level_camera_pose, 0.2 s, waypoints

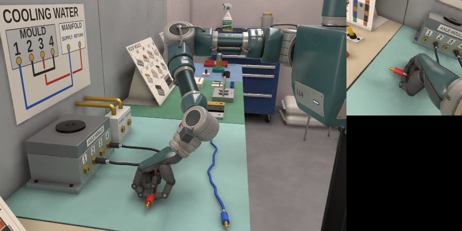R -52 454 642, -8 93 -37, -98 0 20, 0, tips 18 34 106, 19 55 108, 7 44 66, -10 41 59, -21 41 53. Base. Camera 456, 0 34 94, 100 0 0
R487614411492593463402500520000t500500500i500500500m500500500r500500500l500500500 B500500500

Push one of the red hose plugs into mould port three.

R495611409492593463402500520000t500506497i501493496m500500498r500501499l500501498
